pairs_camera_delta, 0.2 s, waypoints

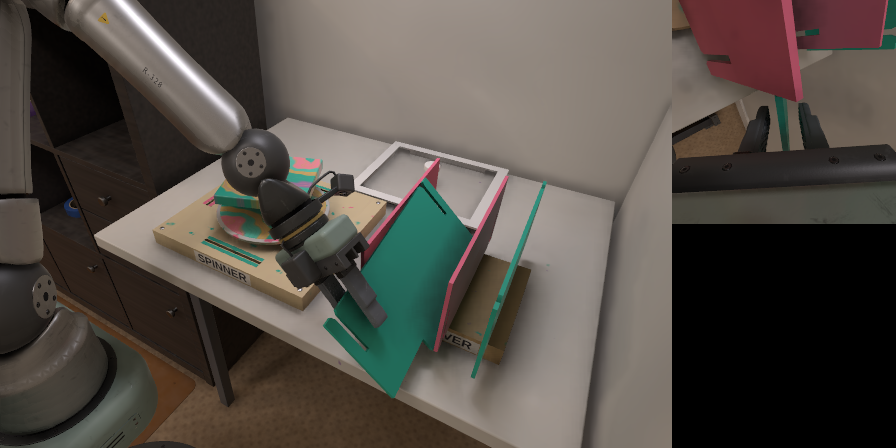R 35 112 526, 57 82 12, 57 -29 -77, 31. Base. Camera 507, 0 -80 -61

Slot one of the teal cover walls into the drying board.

position x=-1 y=+1 z=-1 rotation rx=+0.5 ry=-0.1 rz=+0.1 grip=-31 | base forward=+0 left=+0 turn_left=+0.0
